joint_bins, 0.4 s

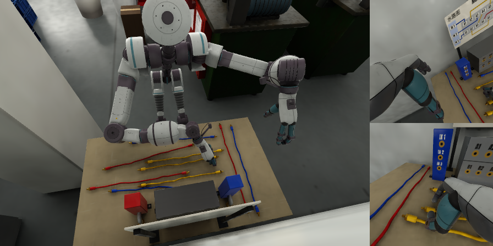R joints 92 23 -81 112 -153 70 -79, 675 195 16, 1 50 -87, 100 -2 0, 16, tips 24 33 133, 25 84 135, 8 54 93. L joints 114 60 -46 102 71 -98 33, 737 385 415, 0 0 -100, -100 0 0, 119, tips 22 14 152, 30 -130 154, 6 -130 154. Torso joints 389. Base. Camera 1072 -99 1069, -54 13 -83, 19 98 3

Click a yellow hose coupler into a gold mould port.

124 126 125 123 123 124 129 34 128 128 128 128 128 128 128 128 128 128 128 128 127 128 129 127 255 128 128 128 128 128 128 128 128 128 128 128 128 128
